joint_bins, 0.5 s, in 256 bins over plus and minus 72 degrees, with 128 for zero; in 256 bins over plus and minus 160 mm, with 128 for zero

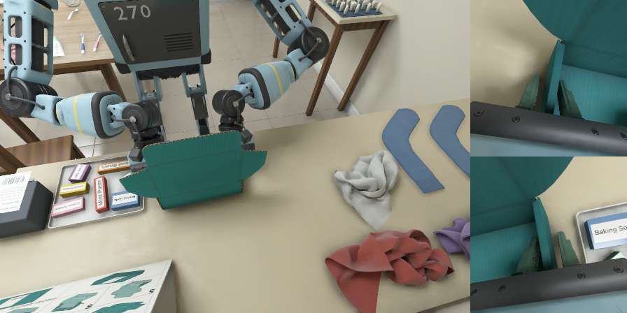R joints 60 22 -72 101 13 -81 71, 508 -66 28, 58 1 -82, 1 -100 -1, 30. L joints 67 37 -80 107 21 -74 75, 506 153 27, 57 0 -82, 0 -100 0, 30. Torso joints 469. Base. Camera 869 43 627, -57 16 -80, 24 97 2

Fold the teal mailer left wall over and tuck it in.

130 132 130 149 132 110 130 70 133 137 130 152 135 113 129 70 128 128 128 128
